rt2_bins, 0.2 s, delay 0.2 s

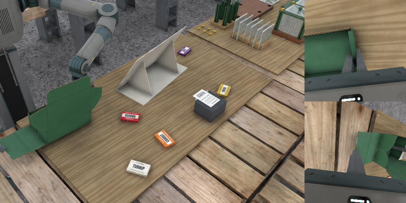R 608 -291 71, 0 54 -84, 0 84 54, 0. L 605 103 22, 2 -13 -99, 0 99 -13, 9. Base. Camera 1599 -425 1083, -51 53 -68, 71 71 2

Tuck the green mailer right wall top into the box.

0 128 130 117 127 128 128 255 128 128 128 128 128 128 255 128 128 128
